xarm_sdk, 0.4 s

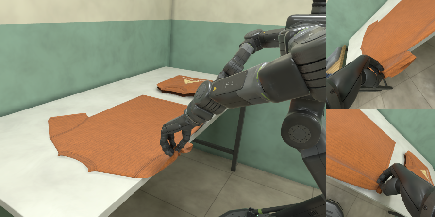R 387 -101 45, -5 0 -100, 100 0 -5, 0, tips 8 49 120, 20 55 125, 4 62 127, -12 52 122, -28 54 110. L 271 398 78, -3 0 -100, -100 0 3, 0, tips 16 -49 120, 23 -60 125, 4 -57 124, -12 -53 122, -27 -56 109. Base. Camera -51 983 481, 50 -78 -37, -83 -55 3
right.set_servo_cartesian([386.6, -100.9, 44.6, -177.3, -0.1, 90.1])
right.set_gripper_position(0)
right.move_thumb(8.4, 49.4, 119.8)
right.move_index(19.9, 54.9, 124.8)
right.move_middle(3.5, 61.8, 126.5)
right.move_ring(-12.2, 52.0, 121.7)
right.move_little(-28.1, 53.8, 109.5)
left.set_servo_cartesian([270.8, 398.0, 78.3, 178.5, 0.0, -90.0])
left.set_gripper_position(0)
left.move_thumb(16.4, -48.7, 120.1)
left.move_index(23.1, -59.7, 125.5)
left.move_middle(4.1, -56.7, 123.8)
left.move_ring(-12.4, -53.3, 121.7)
left.move_little(-27.4, -55.8, 109.3)
base.move(0.0, 0.0, 0.0)

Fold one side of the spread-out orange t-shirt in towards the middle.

right.set_servo_cartesian([398.9, -101.3, 56.8, -174.1, 0.0, 90.0])
right.move_thumb(19.2, 72.7, 107.1)
right.move_index(19.8, 37.3, 116.6)
right.move_middle(4.4, 49.2, 120.2)
right.move_ring(-12.1, 52.6, 121.6)
right.move_little(-28.0, 54.3, 109.5)
left.set_servo_cartesian([308.4, 397.3, 121.1, 177.2, 0.0, -89.9])
left.move_thumb(19.1, -70.6, 107.1)
left.move_index(20.2, -39.6, 117.1)
left.move_middle(4.5, -50.0, 120.6)
left.move_ring(-12.4, -53.2, 121.7)
left.move_little(-27.3, -55.8, 109.4)
base.move(0.0, -0.1, 0.0)
